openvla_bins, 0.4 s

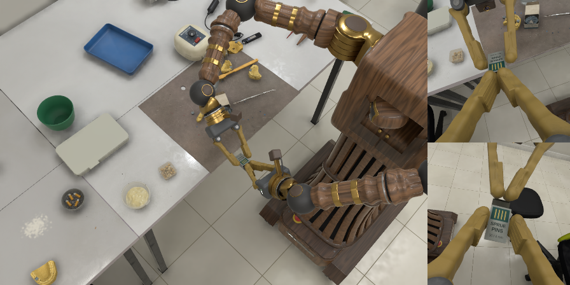R 76 41 1225, 51 85 12, -80 52 -29, 25. L 105 69 1198, -50 -31 81, 80 -53 29, 0. Camera 1272, 1 -47 -88

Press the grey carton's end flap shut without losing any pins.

128 128 128 128 128 128 55 131 136 133 128 128 128 0
